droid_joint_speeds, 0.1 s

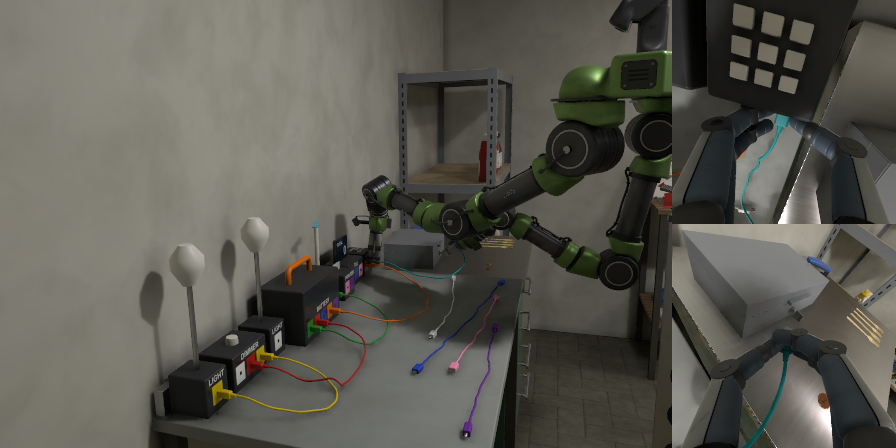R joints -28 5 118 -11 -71 97, 609 -86 76, 78 -45 -43, -25 -86 45, 0, tips 0 -9 145, 12 -3 142, -12 15 147. L joints -8 53 51 23 -79 129, 782 104 48, 2 14 -99, 54 -84 -11, 15, tips 0 15 143, 12 -17 147, -12 -19 147. Torso joints 565. Base. Camera -393 1428 526, 70 -69 -20, -70 -71 -4

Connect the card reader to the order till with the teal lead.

[-0.04, 0.00, 0.02, -0.03, -0.03, 0.03, 1.00, 0.000, 0.000, 0.000, 0.000, 0.000, 0.000, 0.000, 0.000, 0.000, -0.16, -0.52, 1.19, -0.29, -0.25, 0.18, 0.88, 0.000, 0.000, 0.000, 0.000, 0.000, 0.000, 0.000, 0.000, 0.000, 0.000, 0.000, 0.000, 0.00]
